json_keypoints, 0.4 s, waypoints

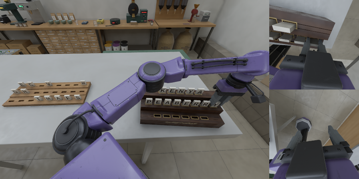R 430 -520 1386, 0 0 -100, -17 -99 0, 94. L 591 -14 1166, 0 0 -100, 67 -74 0, 29. Base. Head 45 46. Camera 106 57 1555, 49 49 -72, 71 -71 0
{"right": {"points": [429.9, -520.0, 1506.3, 439.6, -463.6, 1386.4, 420.5, -576.0, 1386.2]}, "left": {"points": [591.2, -13.6, 1285.8, 607.7, -31.8, 1165.8, 575.0, 4.2, 1165.7]}, "base": [0.0, 0.0, 0.000], "head": [0.788, 0.803]}

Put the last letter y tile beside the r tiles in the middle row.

{"right": {"points": [430.8, -519.8, 1506.1, 440.4, -463.5, 1386.2, 421.3, -575.9, 1386.1]}, "left": {"points": [591.8, -13.8, 1285.1, 611.3, -35.8, 1165.2, 571.9, 7.7, 1165.1]}, "base": [-0.1, 0.1, 0.000], "head": [0.785, 0.801]}
